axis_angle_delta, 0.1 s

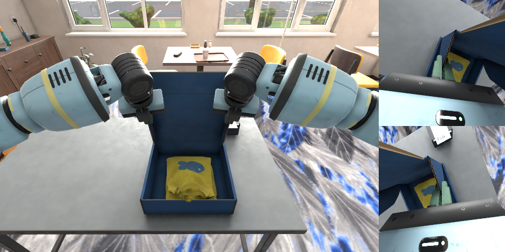R 628 -125 280, 47 -4 -88, -18 -98 -5, 3. L 629 128 279, 47 4 -88, 18 -98 5, 3. Base. Head 0 38. Camera 161 0 617, 79 0 -61, 0 -100 0

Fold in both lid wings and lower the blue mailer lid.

right position: -1.9 -0.2 -1.5; rotation: -0.05 -1.00 -0.09 6.3; gripper: 0.6
left position: -2.1 0.0 -1.6; rotation: -0.01 -1.00 0.01 6.0; gripper: 0.6
base: 0.0 0.0 0.0
head: 0.0 0.1
